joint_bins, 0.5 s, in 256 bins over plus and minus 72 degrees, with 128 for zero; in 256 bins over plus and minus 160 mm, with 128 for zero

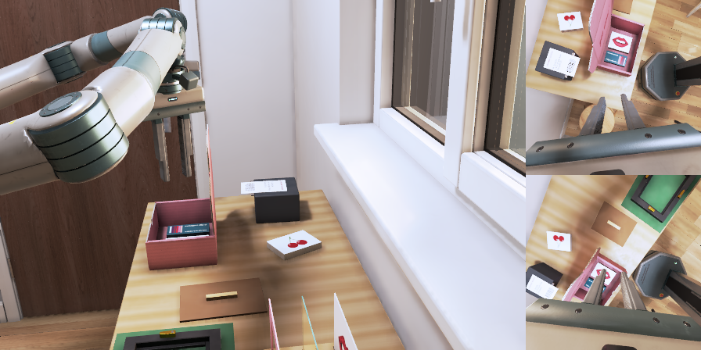R joints 109 38 -86 97 -73 102 -34, 598 -204 985, 0 2 -100, -100 -9 0, 34. L joints 103 25 -83 69 110 -100 -36, 689 123 985, -9 -23 -97, -99 -8 11, 36. Torso joints 528. Base. Camera 359 -1220 1352, 36 87 -35, 92 -40 -5

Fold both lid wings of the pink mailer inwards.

128 122 123 108 124 129 143 67 125 109 130 93 126 127 81 64 128 128 128 128
